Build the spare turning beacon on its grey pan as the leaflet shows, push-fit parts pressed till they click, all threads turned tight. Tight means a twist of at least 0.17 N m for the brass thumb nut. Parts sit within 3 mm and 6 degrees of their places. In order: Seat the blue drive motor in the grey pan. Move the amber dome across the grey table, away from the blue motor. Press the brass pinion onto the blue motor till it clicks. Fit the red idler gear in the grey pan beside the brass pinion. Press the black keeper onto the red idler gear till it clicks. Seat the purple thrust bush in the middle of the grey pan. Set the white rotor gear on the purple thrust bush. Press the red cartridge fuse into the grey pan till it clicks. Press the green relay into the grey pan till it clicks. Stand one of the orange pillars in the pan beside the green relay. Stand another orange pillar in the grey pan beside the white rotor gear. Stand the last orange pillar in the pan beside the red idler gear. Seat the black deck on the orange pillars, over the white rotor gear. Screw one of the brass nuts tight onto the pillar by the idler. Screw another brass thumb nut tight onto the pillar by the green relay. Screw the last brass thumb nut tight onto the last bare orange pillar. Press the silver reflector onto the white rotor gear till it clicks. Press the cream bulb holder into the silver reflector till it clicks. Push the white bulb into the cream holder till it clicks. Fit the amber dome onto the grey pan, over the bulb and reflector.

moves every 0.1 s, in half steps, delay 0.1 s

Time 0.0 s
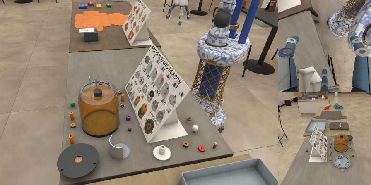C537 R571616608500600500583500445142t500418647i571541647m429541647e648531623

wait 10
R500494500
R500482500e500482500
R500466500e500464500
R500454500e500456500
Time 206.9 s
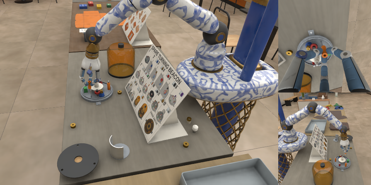C537 R442656474483598499411485544010t500486645i512506646m489505646e521550478

hold
R500504500
R500506500
R502506501
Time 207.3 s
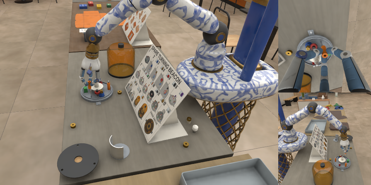C537 R442657475482598499411484544010t500486645i512506646m489505646e521550478

R500500500
Rt500510496i493493495m506495496
hold
Rt500508497i491492495m507498497
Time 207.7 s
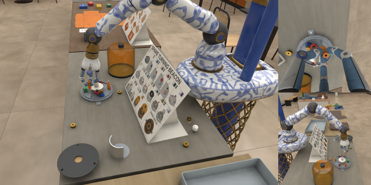C537 R442657475483598499411485544010t500488645i513507646m488503646e521550478

hold
hold
R501500503t500508496i490491494
R500500504
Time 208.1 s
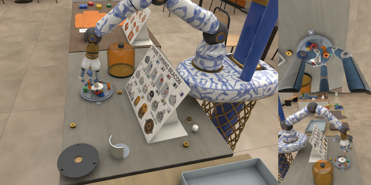C537 R442657475483598499411485544010t500488645i514507647m489503646e521550478

Rt500507497i492492495m505499498
R497502501t500505497i493493495m504500498
hold
R498502499t500505498i492493495
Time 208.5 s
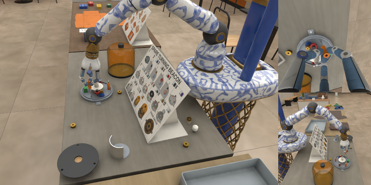C537 R442657475483598499411485544010t500488645i514507647m489504646e520550478

R499500497
R499500497
R499502497
R501502498
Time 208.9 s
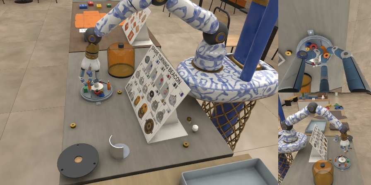C537 R442657475483598499411485544010t500488645i514507647m489505646e520550478

R501502496i491493495m505500499
R503502499i489492494m506499498
R503502499t501506497i488492493m508498497
R502500501i489492493m506499497
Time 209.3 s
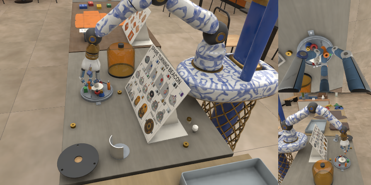C537 R442657474483598500411485544010t500488645i514507647m489505646e520550477

R502500501t501504498i491494495m504501498
hold
R501500503
R501502503t501504498i490494494
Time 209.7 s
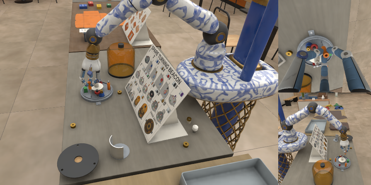C537 R442657474483598499411485544010t500488645i514507646m489506646e521550477

R501502503
R499502502
R497502503
hold
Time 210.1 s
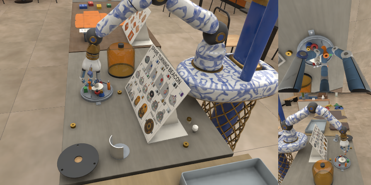C537 R442658475483598499411485544010t500488645i513507646m489506646e520550478

R497502501
R499502497
hold
hold
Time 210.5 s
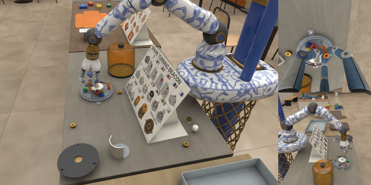C537 R442658475483598499411485544010t500488645i513507646m489506646e520551478

hold
hold
R500502500t501503499i489494495m505500499
hold
hold
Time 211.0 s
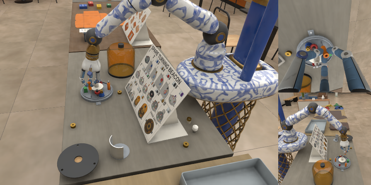C537 R442658475483598499411485544010t500488645i513507646m488506646e520551478

hold
R500506500
R500514500
R498526499t501503499i489494494m506501498
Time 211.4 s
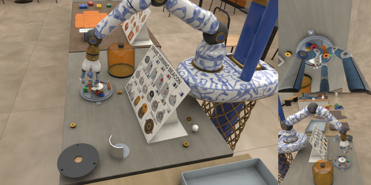C537 R442659475483598499411485544011t500487645i513507646m488506647e520551478

R498536499
R500542500
R499542502t501505498i489494493m507500497
R499530502t501504498i490494494m506500497
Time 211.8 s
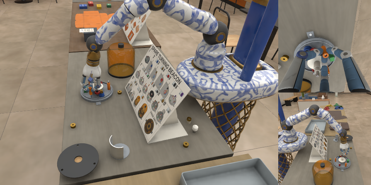C537 R442667475483598499411485544011t500487646i513507646m488506647e518555477

R500518500t501504498i490495494
R498510499t501504498i490495495
R498506499
R499504502t501504498i489494494
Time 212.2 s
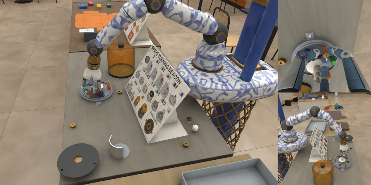C537 R442671475483598499411485544011t500487646i513507646m489506646e516558477

R499504502t501505498i488494493m508500497
Rt501506498i487493493m509499497
Rt501507497m509499496
Rt501507497i488494493
Rt501506497
Rt501505498i491496495m507499497
Rt500502499i497498498m502500499
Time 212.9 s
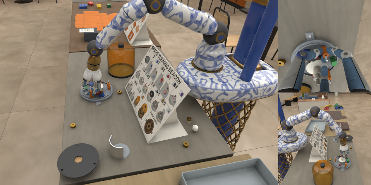C537 R442672475483598499411485544010t500487646i513507646m489506646e516559477

Rt500499500i501500500m499500500
Rt500499500i501500500m499501500
R498500499502498501500t500498500i501501500m498501500
Rt500498500i502501500m498502500
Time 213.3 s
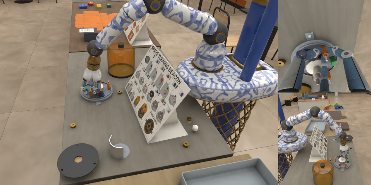C537 R442672475482598499411484544014t500485646i514507646m487506646e516559477

R500500500500498500500t500494500i504503500m494504500
Rt500487500i509506500m490507500
R500496500t500484500i513508500m486509500
R501488498t500483500i516510500m484510500
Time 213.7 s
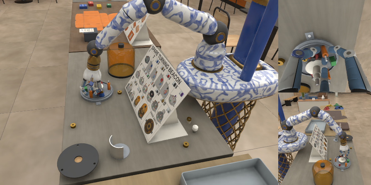C537 R442671475482598500411484542036t500472646i523512646m478512646e516559477

R501476496500502500500t500483500i517510500m484510500
R502458484500498500500t500483500i517510500m482510500
R503444465500492500500t500483500i516510500m483509500
R506448438500484500500t500483500i516510500m484509500
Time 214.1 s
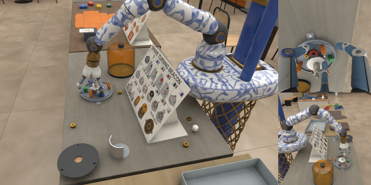C537 R442665472482598499410484541076t500453646i540523646m461523646e518555477

R506460415500476500500t500486500i512507500m487507500
R508478400500472500500t500492500
R509492397500470500500
R509500397502470501500m499501500
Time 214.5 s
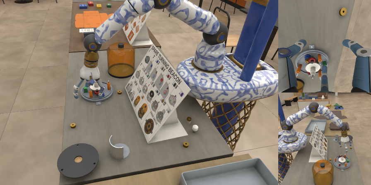C537 R444658453482598496404484525108t500438647i554531647m446531646e521552470

R507502396501470503500
R509504397499470502500
R509504397499470502500
R509506397499472502500
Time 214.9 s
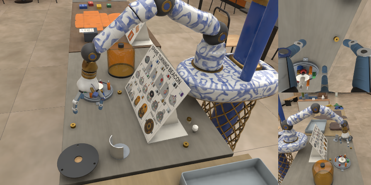C537 R445658431483598493402483503109t500437647i554531647m446532646e522556461

R508504394499472502500
R506504398499470502500
R508506398499470502500
R509508401500472504500
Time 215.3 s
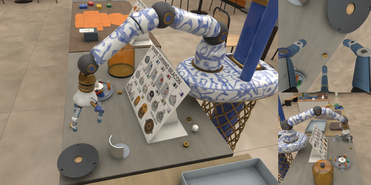C537 R447659408484598490404482481109t500437647i554531647m446532646e522564452

R506510410500476504500
R504518433499482504500
R503524458497488501500
R503520482
